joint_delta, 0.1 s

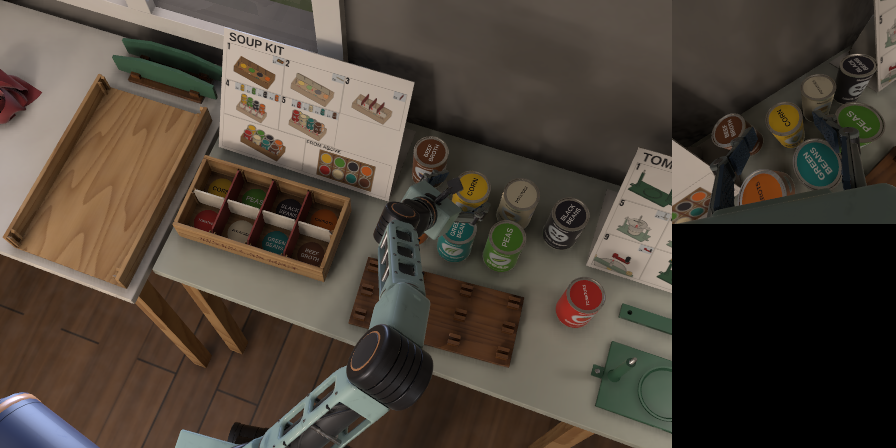R joints 51 45 48 103 69 -33 98, 690 -234 148, 66 -34 -67, -47 -88 0, 97. Torso joints 319. Camera -12 -242 1575, 37 15 -92, 26 -96 -6

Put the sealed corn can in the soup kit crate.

R494514495490489499504500
